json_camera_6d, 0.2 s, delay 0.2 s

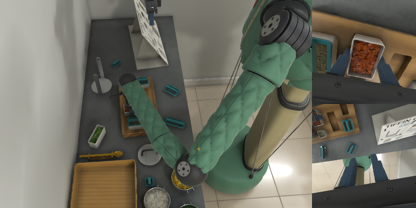R -23 -393 1300, 1 59 81, -14 -80 58, 30. L -125 24 1425, 1 59 81, -13 -80 59, 54. Base. Camera 2017, -1 -59 -81
{"right": {"position": [-0.023, -0.393, 1.300], "rotation": [-0.990, 0.116, -0.076, -0.138, -0.800, 0.584], "gripper": 0.030}, "left": {"position": [-0.125, 0.024, 1.425], "rotation": [-0.991, 0.115, -0.070, -0.134, -0.799, 0.586], "gripper": 0.054}, "base": [0.000, 0.000, 0.000]}

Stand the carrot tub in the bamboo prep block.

{"right": {"position": [-0.023, -0.394, 1.300], "rotation": [-0.990, 0.116, -0.076, -0.138, -0.800, 0.584], "gripper": 0.030}, "left": {"position": [-0.125, 0.024, 1.424], "rotation": [-0.991, 0.114, -0.070, -0.134, -0.799, 0.586], "gripper": 0.066}, "base": [0.000, 0.000, 0.000]}
